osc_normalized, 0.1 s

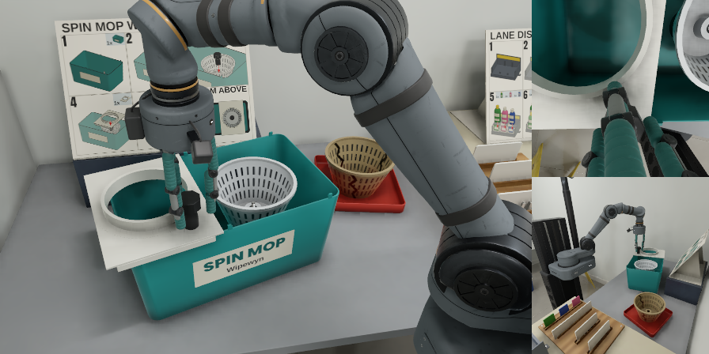R 354 493 234, 0 -1 -100, 88 -48 0, 51. Camera -190 466 691, 79 -14 -59, -16 -99 2

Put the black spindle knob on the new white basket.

[0.000, 0.000, -0.003, 0.000, 0.000, 0.000, 0.53]
